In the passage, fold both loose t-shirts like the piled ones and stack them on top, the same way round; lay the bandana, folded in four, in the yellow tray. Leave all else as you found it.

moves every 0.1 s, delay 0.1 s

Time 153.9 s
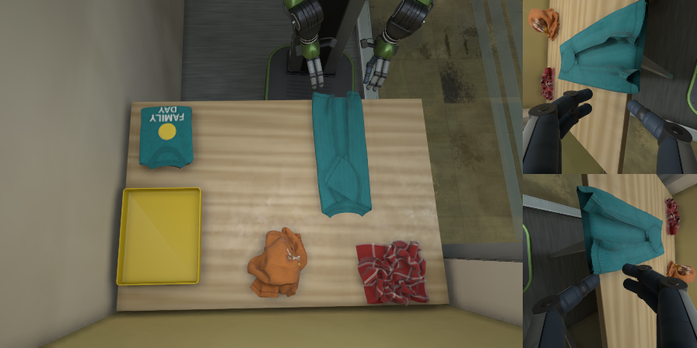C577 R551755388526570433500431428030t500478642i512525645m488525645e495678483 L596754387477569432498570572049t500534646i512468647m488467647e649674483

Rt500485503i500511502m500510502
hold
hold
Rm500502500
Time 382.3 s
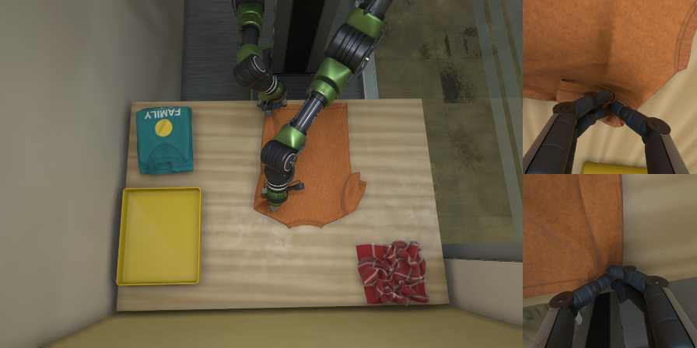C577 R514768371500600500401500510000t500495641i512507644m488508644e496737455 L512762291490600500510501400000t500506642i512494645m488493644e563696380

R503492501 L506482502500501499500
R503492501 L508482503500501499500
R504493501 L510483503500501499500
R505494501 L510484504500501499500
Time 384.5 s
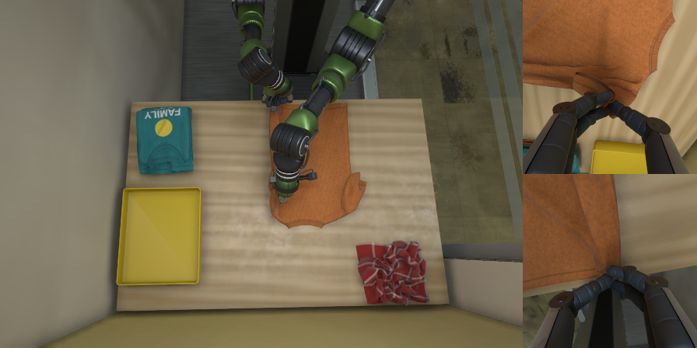C577 R518760371500600500401500510000t500495641i512507644m488508644e495737452 L518739294493600500507501400000t500505642i512494645m488493644e566702383

R508498501 L510487502500500499500
R508499501 L511489502500500499500
R506499500 L511492501
R505500500 L508495501500500499500
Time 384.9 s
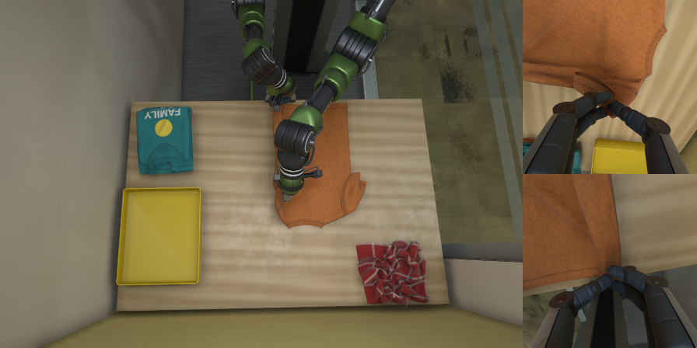C577 R520759371500600500401500510000t500495641i512507644m488508644e495737452 L521735294494600500507500400000t500505642i512494645m488493644e567702383

L505498501
R502500501
hold
hold
hold
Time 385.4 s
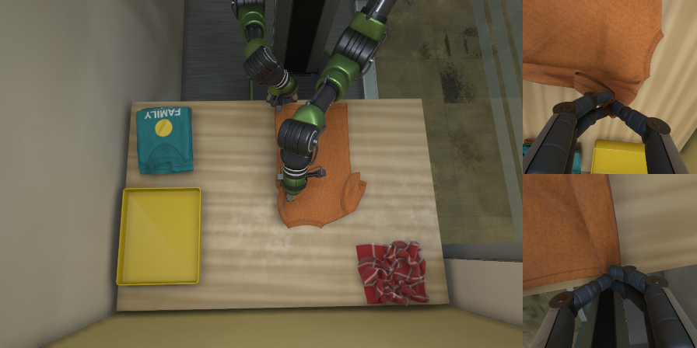C577 R521759371500600500401500510000t500495641i512507644m488508644e495737451 L523734294495600500507501400000t500505642i512494645m488493644e568703383

R501501501 L503500501
R502501501 L507501501
R503501501 L512503500
R504501501 L516504500500500499500
R505502501 L520505500
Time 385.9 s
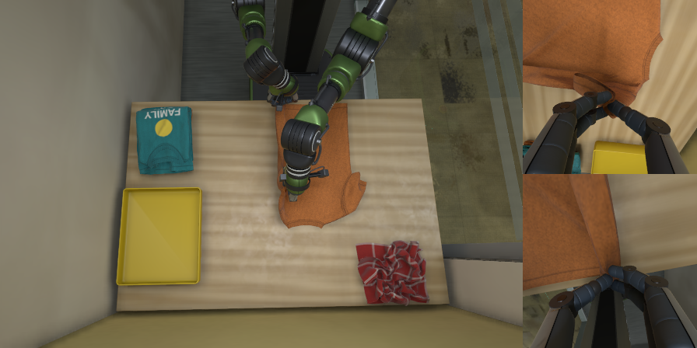C577 R522759371500600500401500510000t500495641i512507644m488508644e495737452 L526735294495600500507500400000t500505642i512494645m488493644e569704383

R506502501 L522506500500500499500
R506502501 L522509500500500499500
R506502501 L521510500
R505502501 L521512499500500499500
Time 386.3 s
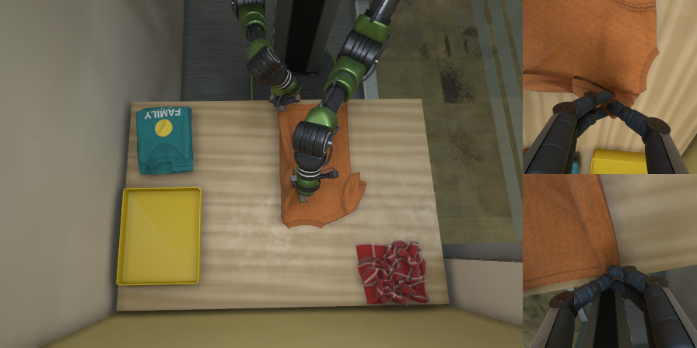C577 R524759371500600500401500510000t500495641i512507644m488508644e494737451 L533737294496600500507500400000t500505642i512494645m488493644e573707384

R505502501 L520514500
R505503501 L519515499500500499500
R505503502 L519517500
R505503502 L518518500500500499500
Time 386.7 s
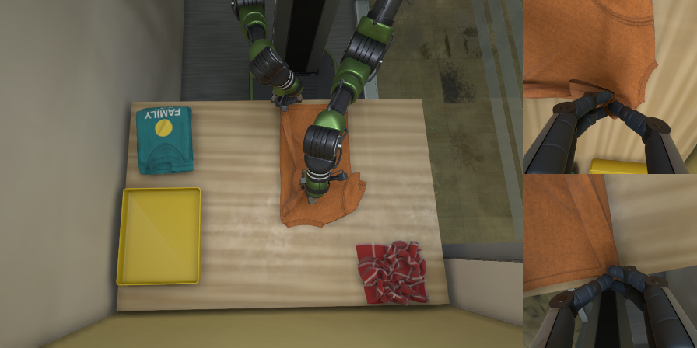C577 R526760371500600500401500510000t500495641i512507644m488508644e494737452 L541743293498600500507501400000t500505642i512494645m488494644e577710386

R505503501 L517518500
R504503501 L516518500499500499500
R504503501 L515519500500500498500
R504503501 L514520500
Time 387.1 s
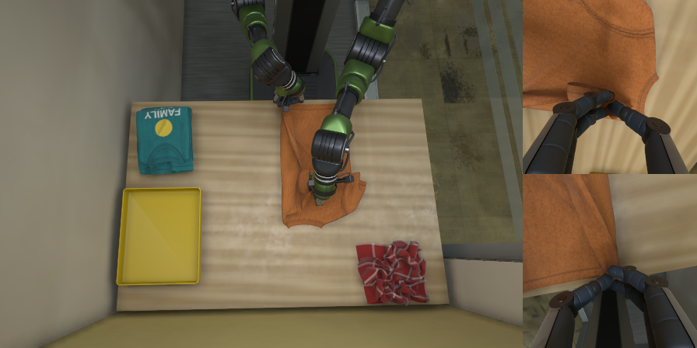C577 R527761371500600500401500510000t500495641i512507644m488508644e494737452 L546749293498600500507500400000t500505642i512494645m488494644e580713387

R504504501 L513521500500500499500
R503504501 L512522500
R502504501 L511521500
R502504501 L509521501
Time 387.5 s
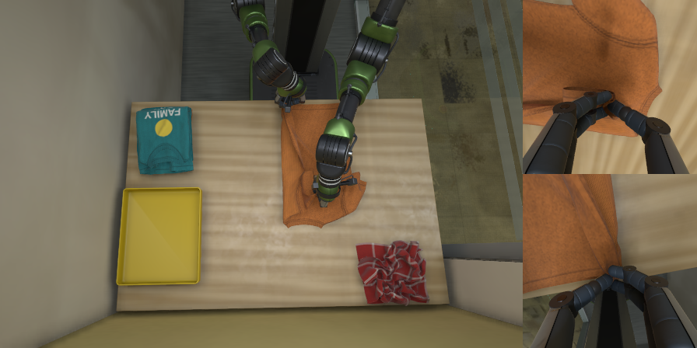C577 R528762371500600500401500510000t500495641i512507644m488508644e494737452 L551756293500600500507500400000t500505642i512494645m488494644e582715389

R502504501 L507519501
R501504501 L504515501
Rm500487494 L503511500
hold
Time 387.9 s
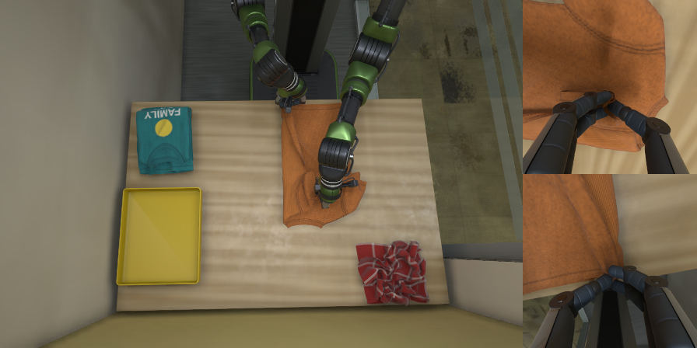C577 R529763371500600500401500510000t500495641i512506644m488508644e494737452 L553763293500600500507500400000t500505642i512494645m488494644e584716390

R501501500
hold
hold
hold
hold
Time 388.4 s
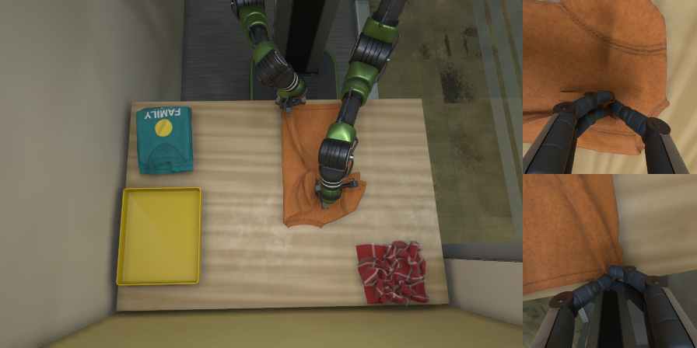C577 R529763371500600500401500510000t500495641i512506644m488508644e494737452 L553763293500600500507500400000t500506642i512494645m488493644e584716390

R500500501t500512494i500490496m500489495
Rt500508496i500493497m500491496 Lt500490496i500509496m500509497
Rt500507497i500494498m500493497 Lt500501501i500499500m500499500
R500500501499501499500t500503499i500497499m500496499 Lt500508504i500493502m500494502
R499500501499501498500t500494502i500504501m500503501 Lt500511504i500491502m500491502
R499500501500500497500t500489504i500509502m500508502 L500500501t500511502i500491501m500491501
R499500501500500496500t500488504i500509502m500508502 Lt500506500i500495500m500495500
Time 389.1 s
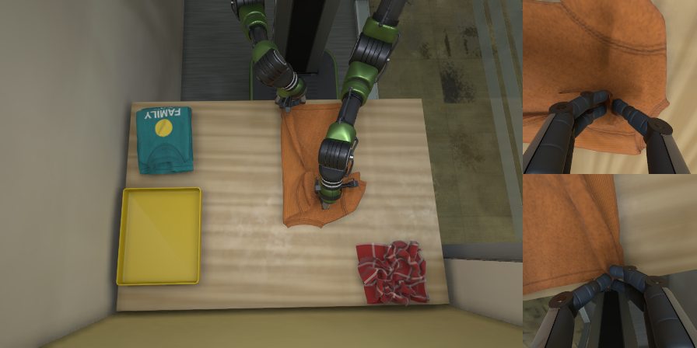C577 R529763371502600499401502511000t500492642i512508645m488509645e494737453 L553763293500600500507500400009t500514646i512487647m488487646e584716390

R499501500500500496500t500489502i500509501m500509501 Lt500503500i500497500m500497500
R499501501500500495500t500495501i500505501m500505501 L500500501t500503500i500497500m500497500
R498502501500499493500t500494500i500507500m500507500 L500498501
R498502501500499491500i500504500m500504500 L500497501t500503500i500497500m500497500
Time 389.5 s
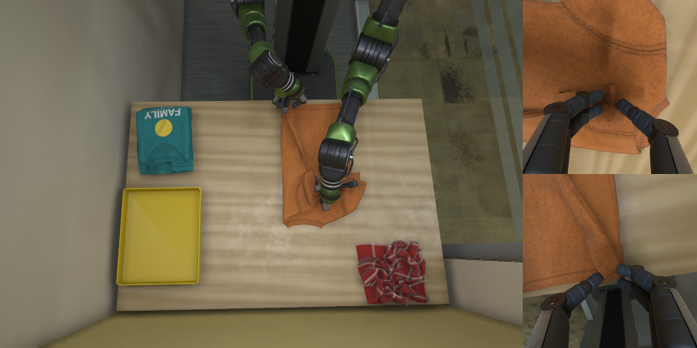C577 R528763371508600500401507511020t500481646i512518646m488518647e494737454 L553763293500600500507500400019t500519646i512482647m488483646e584716390

R497502500500499490500t500494500i500507500m500506500 L500495501
R498503500499498490500t500497500i500504500 L500494501t500501500i500499500
R498503501499498492500t500496500i500504500m500504500 L500493500
R500503502500498494500 L501492501
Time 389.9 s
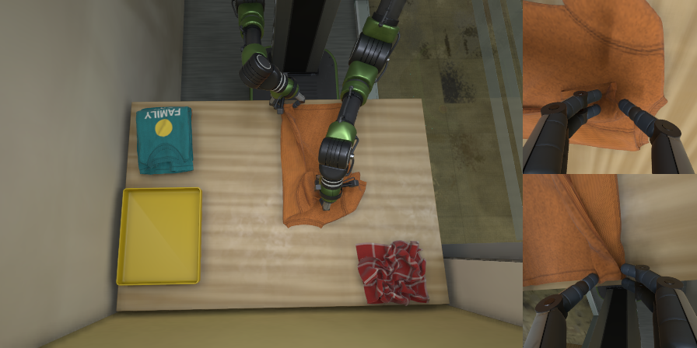C577 R528764371521598500403521509032t500475646i512524646m488524647e495737456 L553761293500600500507500400023t500521646i512480647m488480646e584716390

R502502501500498497500 L502489501
R506502501 L503486502500499499500
R510501501499498500500 L504483503
R513501501 L505481504500499500500
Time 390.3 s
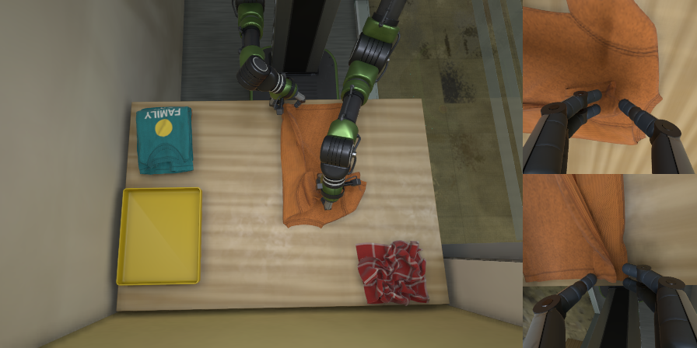C577 R529764371523597500403523507035t500473646i512526646m488526647e495737455 L554757293500600500507500400023t500521646i512480647m488480646e584716390

R515501501499498500500 L507481504500498500500
R516501501 L508482504500498500500
R516502501 L509486504500497500500
R516502501500499499500 L509489505500497500500
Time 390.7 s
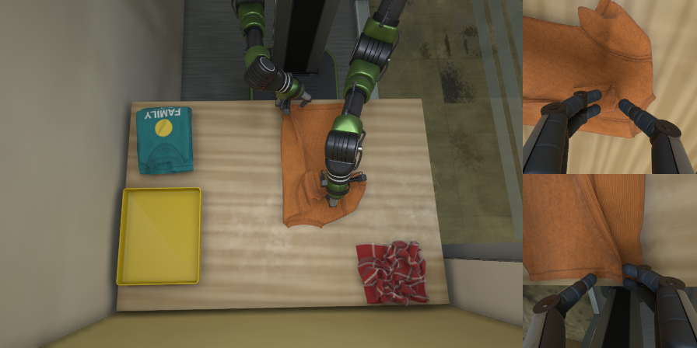C577 R534764371523597500403523504035t500473646i512526646m488526647e494737455 L556750294500600500509500400023t500521646i512480647m488480646e584716390

R517501501 L511492506500496500500
R518501501500499500500 L513493506500496500500
R519501501 L516494507500494500500
R520501501500499500500 L517495508500493500500
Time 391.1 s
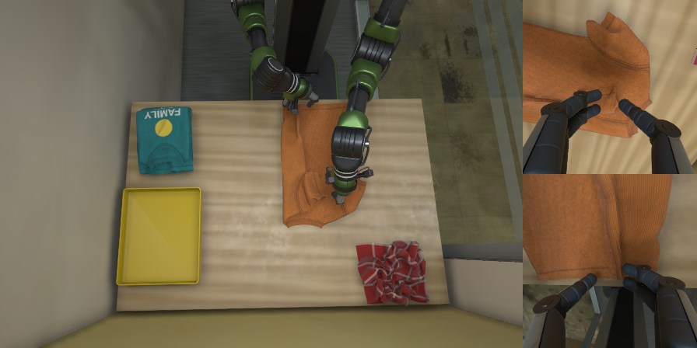C577 R541765371523597500403523504035t500473646i512526646m488526647e494737453 L561747296500600500515500401023t500521646i512480647m488480646e586718391

R519500501 L518496508500493500500
R518500501 L519496508500493500500
R515501501 L519498508500492500500
R512500501 L517499508500492500500
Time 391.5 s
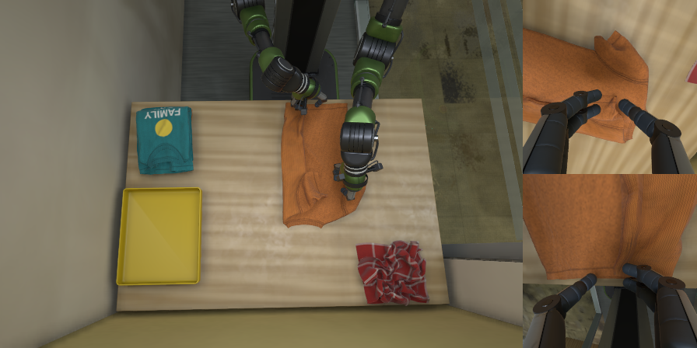C577 R547765371523597500403523503036t500473646i512526646m488526647e493737452 L567745298500600500523500403023t500521646i512480647m488480646e588719392

R509497501499500500500 L517500508500492499500
R508493500 L516500509500492499500
R507488500499500501500 L516500509500492500500
R506485500500500502500 L516500509500492500500
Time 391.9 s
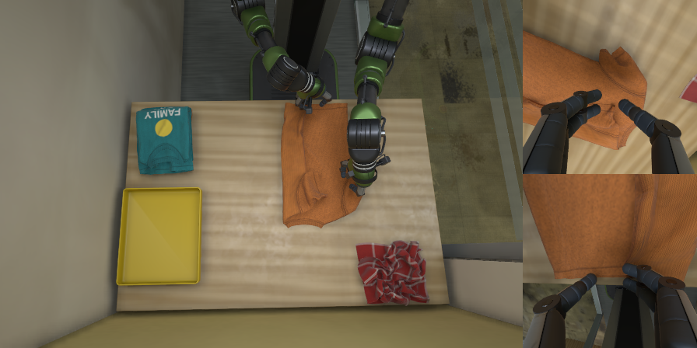C577 R550763371523597500403523503036t500473646i512526646m488526647e493737451 L573745301500600500533499406023t500521646i512480647m488480646e590721395

R505483500 L515500508500493500500
R504484500500500502500 L513501508500494500500
R502487500 L511501507500495500500
R501490500 L508501505500496500500
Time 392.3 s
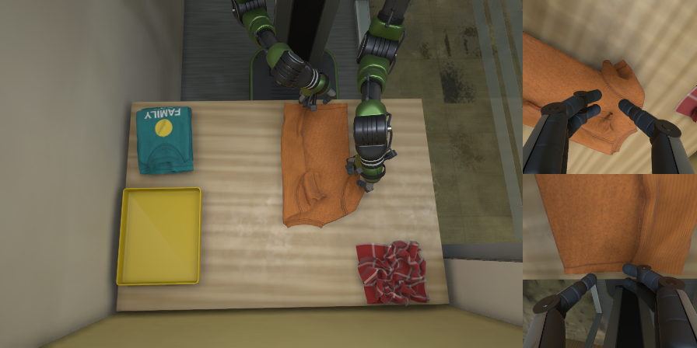C577 R552757371521598500402521503036t500473646i512526646m488526647e494737447 L578745304500600500541500409023t500521646i512480647m488480646e592723397

hold
hold
L500500501
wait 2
R501500501 L501500501500497500500
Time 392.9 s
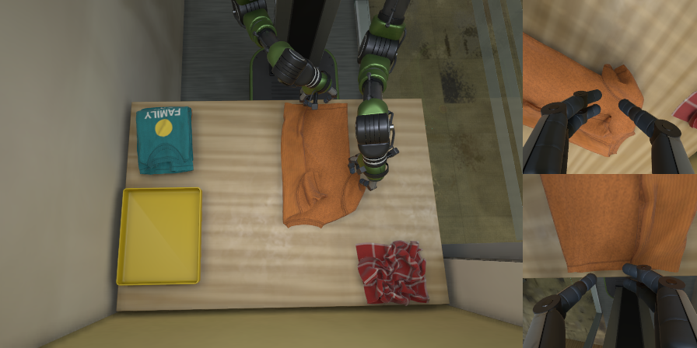C577 R552755371521598500402521503036t500473646i512526646m488526647e495737446 L580745305500600500543500410023t500521646i512480647m488480646e593723397

R501500501500500501500t500501500m500499500 L503501500500495500500
R503500501i500499500 L506502499500492500500
R504501501500499501500i500499500 L508503499500489500500t500499500
R505501501500499502500t500504499i500497499m500496499 L509504498500486501500m500501500
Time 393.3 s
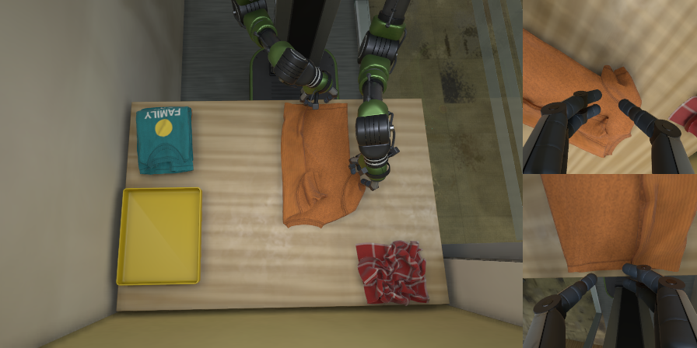C577 R553755371520598500402520502034t500474646i512525646m488525647e495737445 L581745304500600500551500414023t500521646i512480647m488480646e593723397

R506500501500499503500t500502500i500498500m500499500 L510506498500484501500m500500501
R507500501500500503500t500503499i500498500m500497499 L510508498500483501500i500501500m500501500
R507500501501500503500t500501500m500499500 L510510498501482501500t500499500
R507501502500500504500t500503500i500499500m500498500 L510511498501482501500
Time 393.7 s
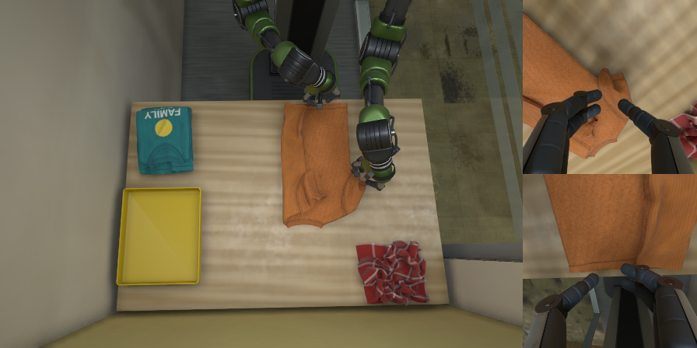C577 R555755371516599500401516502029t500477645i512523646m488522646e496737443 L585748303498600500568501427022t500520645i512481647m488481647e593722395

R508501502500500504500t500501500i500499500m500499500 L510511498500483501500
R508501501500500505500t500503500i500497500m500498500 L509512498500483501500i500501500m500501500
R509500501500500505500t500500501i500498500m500499500 L508513498500483502500
R509501501500500505500t500502500i500499500m500498500 L508516498501483502500t500496499i500503499m500503499
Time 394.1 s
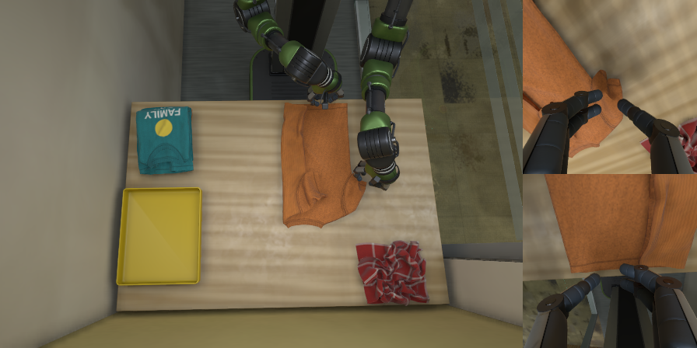C577 R557755371511599500401511502025t500479645i512521646m488521646e497737441 L588751303497600500581503441021t500519645i512481647m488481646e594721393

R510502501500500505500t500499500i500501500m500501500 L508519499501483502500t500499500i500501500m500499500
R510503501500500506500t500499500i500499500m500500501 L507519499501484502500m500501500
R509503501500500506500t500499500 L506519499500486502500m500499500
R507503501500500505500m500499500 L504515499500489501500m500501500
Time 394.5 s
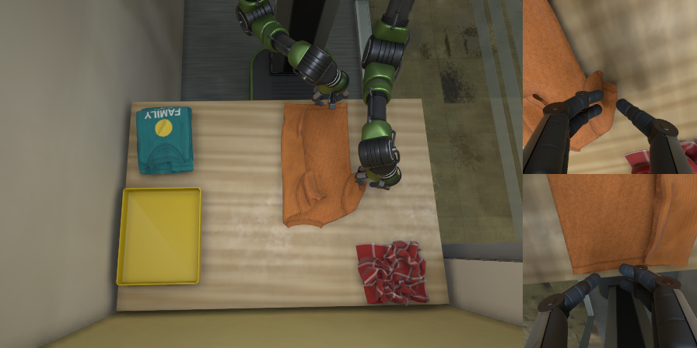C577 R561756371503600501400503502025t500478645i512521646m488521647e500737437 L591759302494600500592506461018t500518645i512483646m488482646e595720391

R505502501500500503500 L503512500500492501500
L501507500
hold
hold
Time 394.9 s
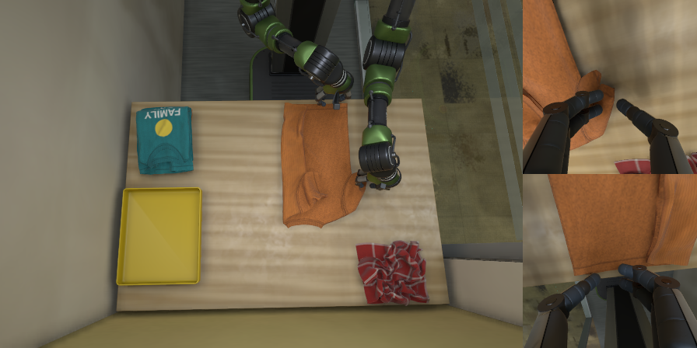C577 R562756371500600501400500502025t500478645i512520646m488520647e501737436 L591762301493600500594507467018t500518645i512483646m488483646e595719391

hold
hold
hold
R499501501
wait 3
R500501500 L500502501
L500504500
L499507500500501500500
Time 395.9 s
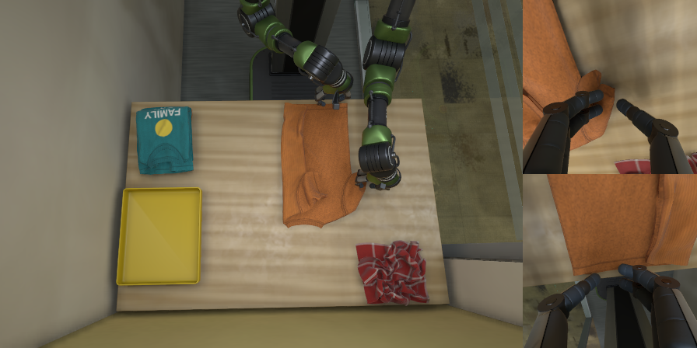C577 R562756371500600501400500502025t500478645i512520646m488520647e501737436 L591762301493600500594507467018t500518645i512483646m488483646e595719391

L499510500
L499511500500502500500
L499511499
L499509499500502500500
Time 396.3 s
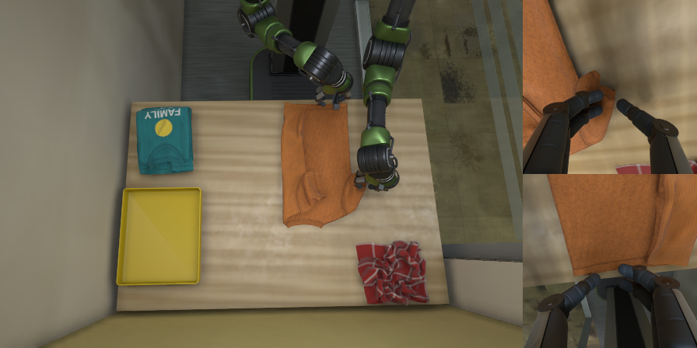C577 R562756371500600501400500502025t500478645i512520646m488520647e501737436 L591765301493600500594507466018t500518645i512483646m488483646e595719391

L499507500
hold
L500502501
hold
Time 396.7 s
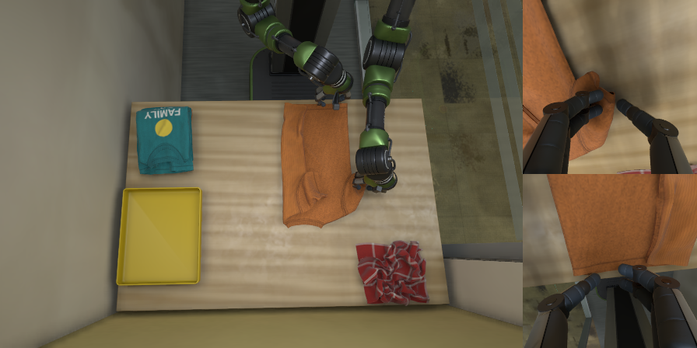C577 R562756371500600501400500502025t500478645i512520646m488520647e501737436 L591768301493600500593507464018t500518645i512483646m488483646e595719391

hold
hold
L500501501
L500502501
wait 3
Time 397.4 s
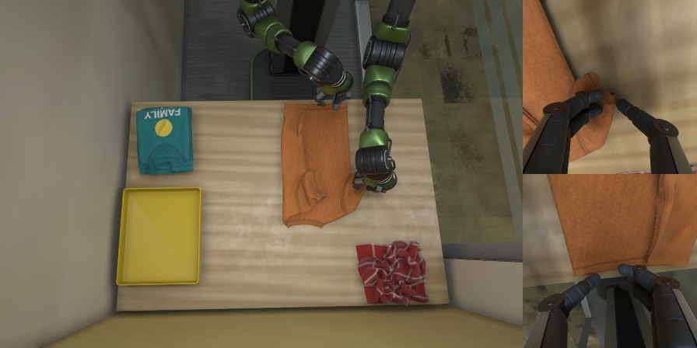C577 R562756371500600501400500502025t500478645i512520646m488520647e501737436 L591768301493600500593507464018t500518645i512483646m488483646e595719391

L500501501
hold
L500502501
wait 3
Lm500499500
L499501500t500496499i500503500m500502500
Lt500492497i500506498m500505498
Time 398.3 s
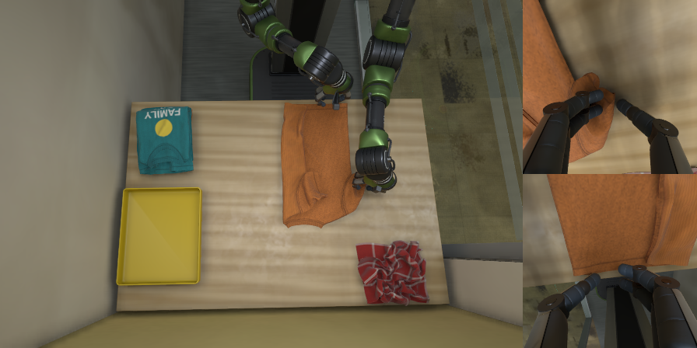C577 R562756371500600501400500502025t500478645i512520646m488520647e501737436 L591768301493600500593507464018t500518645i512483646m488483646e595719391

L499501501t500488495i500509497m500509497
L499501501t500488495i500510496m500510497
Lt500490496i500508497m500508497
L499502501t500495499i500505499m500505499
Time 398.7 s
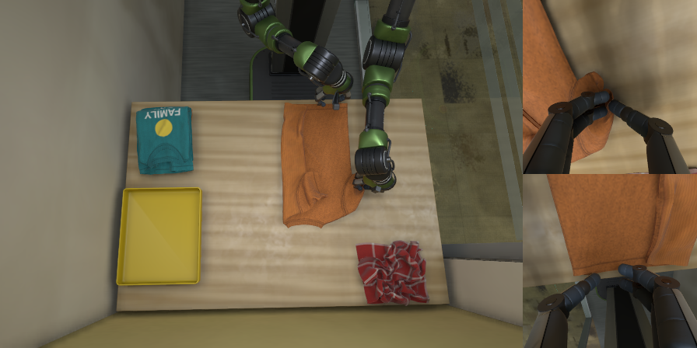C577 R562756371500600501400500502025t500478645i512520646m488520647e501737436 L591769301493600500593507464000t500506641i512492643m488491644e595719391

Lt500499500i500502500m500502500
L500501501t500501502i500501501m500501501
Lt500502502i500500501m500499501
L500501501t500503502i500499501
L500502501m500498501
Lt500503501i500498501
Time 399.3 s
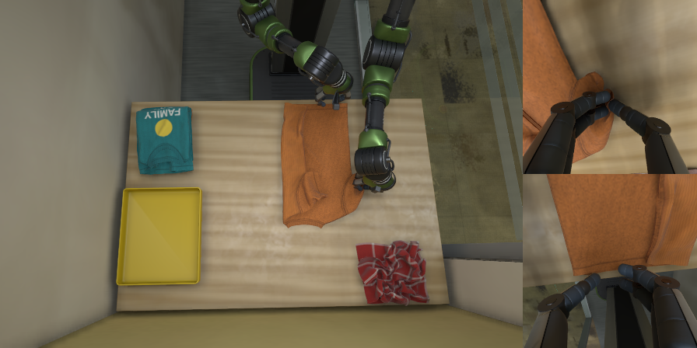C577 R562756371500600501400500502025t500478645i512520646m488520647e501737436 L590769301493600500593507464000t500509643i512492645m488491645e595719391

Lt500502501m500498501
Lt500502501i500497501
Lt500502501m500497501
Li500497501
L499502501t500503501
Li500497501m500497501
Lt500500501i500500501m500500501
L499502501t500496498i500503499m500503499
Lt500492497i500506498m500506498
Lt500491496i500507497m500507497
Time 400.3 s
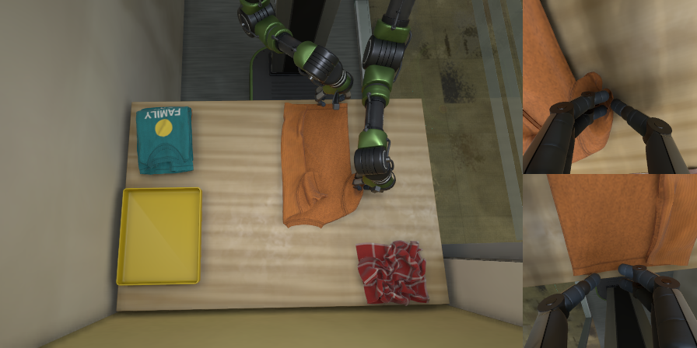C577 R562756371500600501400500502025t500478645i512520646m488520647e501737436 L590769301493600500593507464000t500508643i512491645m488491645e595719391

L500501501t500492496i500507497m500507497
Lt500490495i500509497m500509497
L499501501t500485492i500512495m500512495
Li500513494m500513494
L499502501t500484491
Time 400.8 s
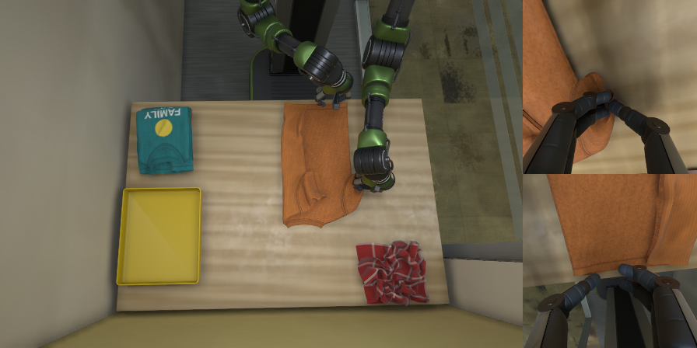C577 R562756371500600501400500502025t500478645i512520646m488520647e501737436 L590769301493600500593507464000t500505642i512493644m488493644e595719391

Li500513494
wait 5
L500501501
hold
hold
R502501501 L501499500
R504501501 L502497499
R506502501499500501500 L504494497
R509503501 L506491496
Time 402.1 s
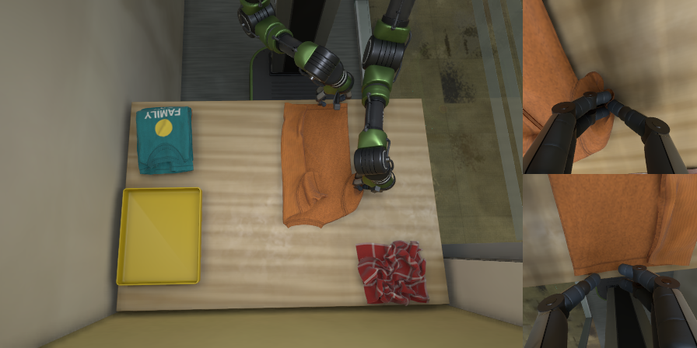C577 R563756371500600501400500502025t500478645i512520646m488520647e501737436 L590769301493600500593507464000t500505642i512493644m488493644e595719391

R511505502 L507489495499501500500
R513506502 L508488494
R514508501 L508488493
R514508501 L507489491
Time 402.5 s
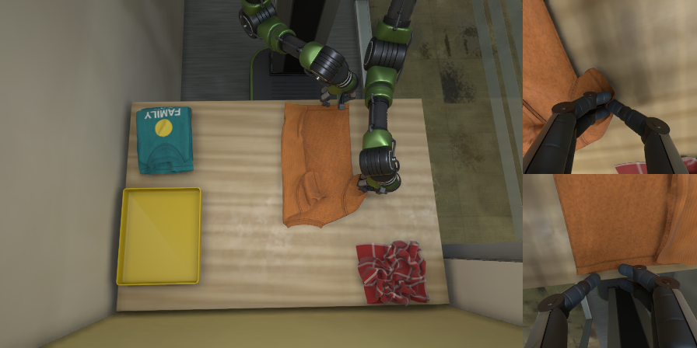C577 R568758372499600500400499502025t500478645i512520646m488520647e502737435 L593764298493600500593507464000t500505642i512493644m488493644e596718389

R515510500 L507490490500500502500
R515511501 L506490489500500503500
R512513501 L505492491
R508513502 L503494494
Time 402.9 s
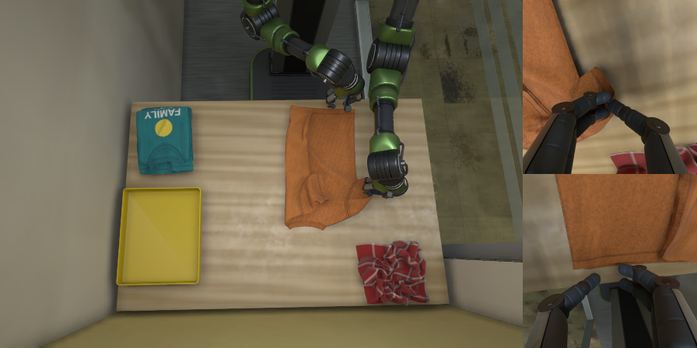C577 R572761371499600500400499502025t500478645i512520646m488520647e504737434 L595761295491600500593509464000t500505642i512493644m488493644e597716386

R505514501 L501497498500500501500
R503514501 L500498499
R501512501
R500509501
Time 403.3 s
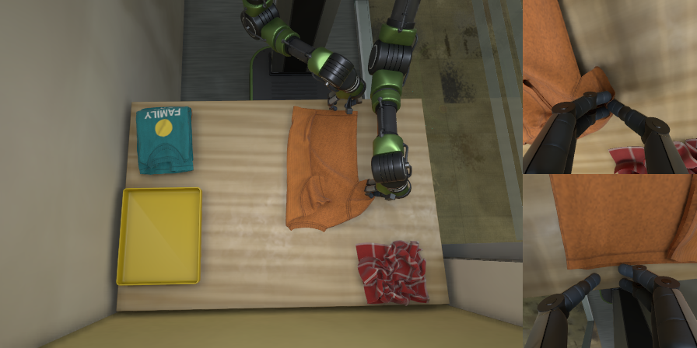C577 R574766372499600500400499502025t500478645i512520646m488520647e504737434 L596759293489599500593510464000t500505642i512493644m488493644e597715384

L500500501
R500503501
hold
R500501501
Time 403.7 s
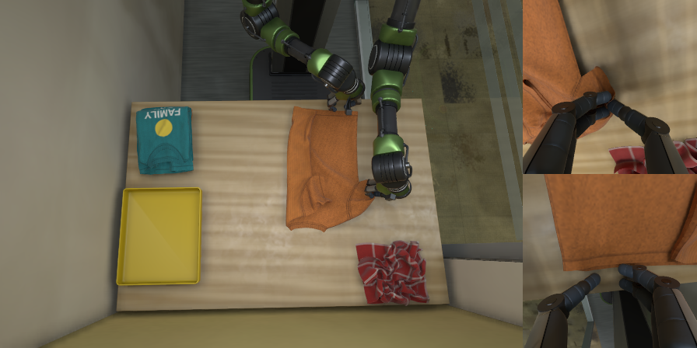C577 R574768372499600500400499502025t500478645i512520646m488520647e503737435 L596759293489599500593510464000t500505642i512493644m488493644e597714384

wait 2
R500498500
R501495499 L499499500500500502500
R503491498 L499498500500500503500
R504490497500500499500 L499497499501499504500
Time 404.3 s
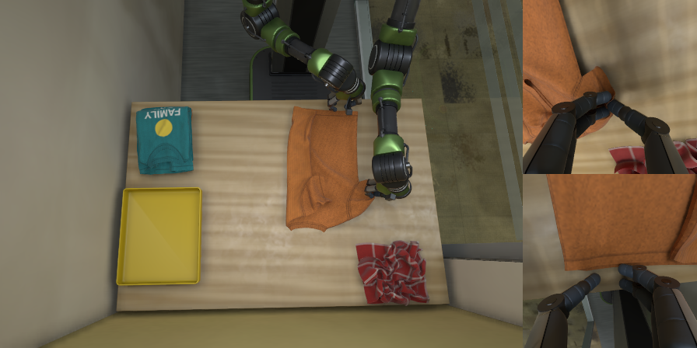C577 R574767371499600500400499502025t500478645i512520646m488520647e503737435 L595759293488599500592511464000t500505642i512493644m488493644e597714384

R506490496 L498497499501499505500
R507493494 L498497499501500505500
R510496491500502500500 L498498499500500505500
R512499489500503500500 L498498500500500505500
